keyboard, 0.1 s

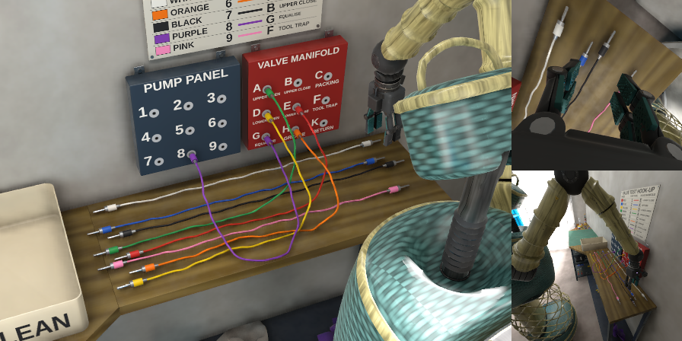R 348 1068 1447, 7 100 5, 59 0 -81, 56. Base. Camera 2007, 1 64 77, 100 -1 0

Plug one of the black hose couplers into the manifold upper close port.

> d4 f12 w3 e4
